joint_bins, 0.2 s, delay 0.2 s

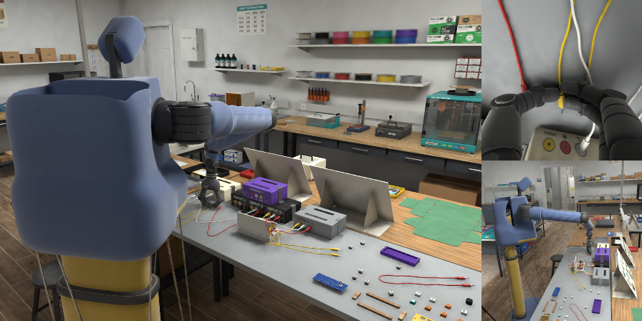R joints 83 21 -114 80 -58 -2 73, 827 -66 6, 2 7 -100, 22 97 8, 2, tips 0 -14 158, 15 6 160, -15 14 160. Torso joints 902. Base. Camera -1071 -642 890, 93 19 -30, 20 -98 -1

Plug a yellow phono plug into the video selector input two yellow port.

130 129 129 130 126 128 129 0 128 128 128 128 128 128 128 128 128 128 128 128 128
